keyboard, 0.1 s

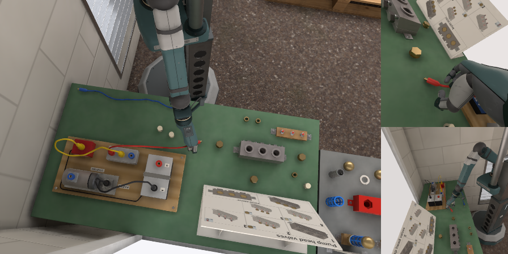R 6 1146 290, -4 100 -1, 27 0 -96, 13, tips 17 27 107, 17 67 108, 6 43 75. Base. Camera 1174, 1 96 30, 100 -1 0

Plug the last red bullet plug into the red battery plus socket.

> x1
